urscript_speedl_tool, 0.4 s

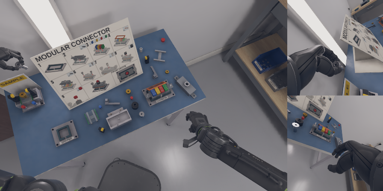R 225 734 149, 0 100 0, -4 0 100, 30, tips 13 18 104, 20 61 105, 5 60 105, -8 34 56, -18 33 51. L -473 639 363, 21 97 9, -50 19 -85, 16, tips 13 -24 104, 20 -51 105, 5 -55 105, -9 -36 47, -18 -35 43. Base. Camera 1711, 4 94 35, 100 -4 0

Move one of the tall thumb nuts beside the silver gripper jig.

speedl(in_tool([0.000, 0.000, 0.000, 0.00, 0.00, 0.00]), a=5) # right
rq_move(160) # right
set_thumb([0.000, 0.000, 0.000]) # right
set_index([0.000, 0.000, 0.000]) # right
set_middle([0.000, 0.000, 0.000]) # right
set_ring([0.000, 0.000, 0.000]) # right
set_little([0.000, 0.000, 0.000]) # right
speedl(in_tool([0.137, 0.139, 0.099, -0.23, -0.03, 0.01]), a=5) # left
rq_move(250) # left
set_thumb([-0.002, 0.000, 0.000]) # left
set_index([0.000, 0.000, 0.000]) # left
set_middle([0.000, 0.003, -0.003]) # left
set_ring([0.001, -0.004, -0.001]) # left
set_little([0.000, 0.000, 0.000]) # left
set_base([0.000, 0.000, 0.000])
